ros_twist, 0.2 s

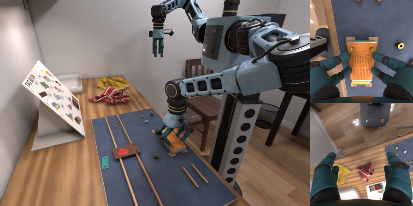R 353 -210 294, 0 0 -100, 0 100 0, 112, tips 19 -66 131, 19 66 131, -19 66 131, -19 -66 131. L 331 302 33, 0 1 -100, 94 34 0, 42, tips 19 30 115, 19 -28 113, -19 -29 114, -19 30 115. Base. Camera 454 801 440, -8 -90 -43, -100 8 2

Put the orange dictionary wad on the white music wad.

right_twist: {linear: {x: 0.000, y: 0.000, z: 0.000}, angular: {x: 0.00, y: 0.00, z: 0.00}}
right_gripper: {position: 0.112}
right_thumb: {thumb_x: 0.000, thumb_y: 0.000, thumb_z: 0.000}
right_index: {index_x: 0.000, index_y: 0.000, index_z: 0.000}
right_middle: {middle_x: 0.000, middle_y: 0.000, middle_z: 0.000}
right_ring: {ring_x: 0.000, ring_y: 0.000, ring_z: 0.000}
left_twist: {linear: {x: 0.000, y: 0.000, z: 0.000}, angular: {x: 0.00, y: 0.00, z: 0.00}}
left_gripper: {position: 0.048}
left_thumb: {thumb_x: 0.000, thumb_y: 0.015, thumb_z: 0.007}
left_index: {index_x: 0.000, index_y: -0.023, index_z: 0.010}
left_middle: {middle_x: 0.000, middle_y: -0.023, middle_z: 0.010}
left_ring: {ring_x: 0.000, ring_y: 0.018, ring_z: 0.008}
cmd_vel: {linear: {x: 0.000, y: 0.000}, angular: {z: 0.00}}
